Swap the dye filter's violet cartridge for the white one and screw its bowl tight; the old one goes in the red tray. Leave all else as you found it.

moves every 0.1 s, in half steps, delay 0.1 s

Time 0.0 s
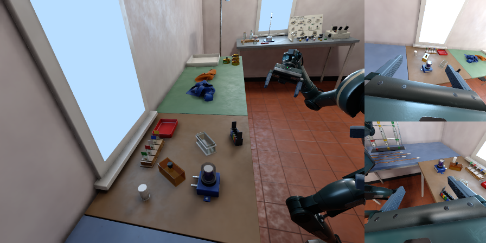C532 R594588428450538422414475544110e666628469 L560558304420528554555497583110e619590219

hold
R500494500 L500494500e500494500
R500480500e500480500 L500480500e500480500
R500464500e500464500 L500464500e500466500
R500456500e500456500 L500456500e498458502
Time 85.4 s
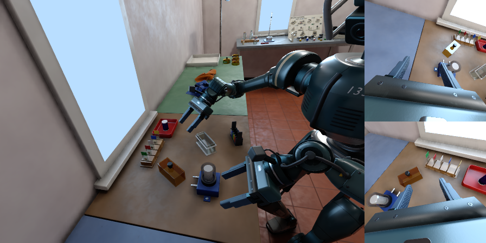C532 R490612412430563468458500591070e563610488 L515606326424563518522499598076e602576257

hold
hold
hold
hold
hold
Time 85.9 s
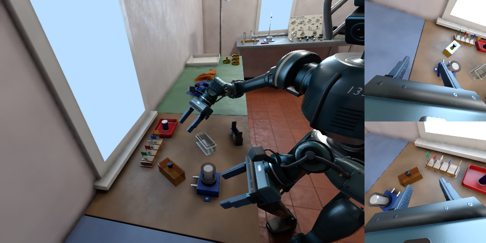C532 R490612412430563468458500591070e563610488 L515606326424563518522499598076e602576257

done
